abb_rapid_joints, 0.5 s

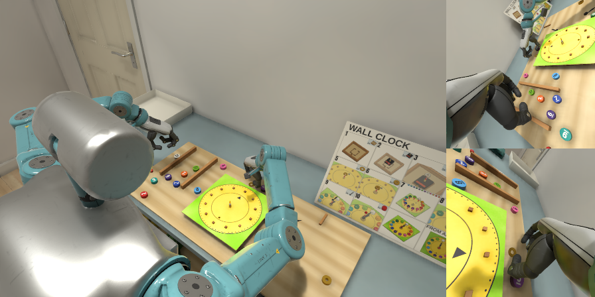R joints 72 6 -52 61 60 -67 -21, 627 9 33, 0 0 -100, 50 87 0, 19, tips 17 23 106, 17 71 108, 7 43 74. L joints 89 79 -72 123 85 -60 10, 470 287 151, 0 0 -100, -82 58 0, 8, tips 18 -31 107, 18 -63 108, 6 -44 74. Torso joints 227. Base. Camera -8 -421 801, 58 52 -62, 64 -77 -4
T_ROB_R: MoveAbsJ [72.0,6.3,-51.9,61.3,59.8,-66.7,-21.0], vmax, fine, tool0;
T_ROB_R: g_MoveTo 18.5;
T_ROB_R: Set_thumb [17.0,23.3,106.1];
T_ROB_R: Set_index [17.3,70.6,107.5];
T_ROB_R: Set_middle [6.6,43.2,73.7];
T_ROB_L: MoveAbsJ [89.5,79.1,-72.3,123.4,85.3,-59.7,10.0], vmax, fine, tool0;
T_ROB_L: g_MoveTo 7.6;
T_ROB_L: Set_thumb [17.8,-30.9,106.6];
T_ROB_L: Set_index [17.7,-63.2,107.8];
T_ROB_L: Set_middle [6.4,-43.9,74.0];
Set_torso [226.9];
Set_base [0.0,0.0,0.0];

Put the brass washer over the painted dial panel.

T_ROB_R: MoveAbsJ [70.0,5.6,-52.2,58.7,59.3,-63.7,-23.3], vmax, fine, tool0;
T_ROB_R: g_MoveTo 19.0;
T_ROB_R: Set_thumb [17.0,23.3,106.2];
T_ROB_R: Set_index [17.9,69.9,107.3];
T_ROB_R: Set_middle [6.6,44.0,73.2];
T_ROB_L: Set_thumb [17.7,-31.1,106.6];
T_ROB_L: Set_index [17.6,-63.0,107.6];
T_ROB_L: Set_middle [6.4,-44.2,73.7];
